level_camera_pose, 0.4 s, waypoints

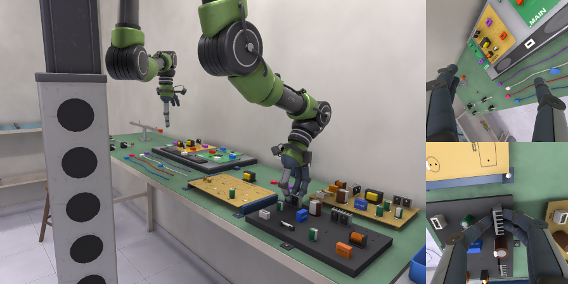R 226 294 737, 0 100 0, 78 0 63, 15, tips 0 -16 146, 12 16 147, -12 16 147. L -184 120 1264, 9 84 54, -14 55 -83, 126, tips 0 75 145, 12 -74 147, -12 -74 147. Base. Camera 342, 0 19 98, 100 -1 0
R556573434500600500578500563015t500500500i500500500m500500500 L454530566509584554486555417126t500500500i500500500m500500500 B500500500

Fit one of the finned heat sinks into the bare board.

R556572434503600501578497562000t500509496i500492497m500493497
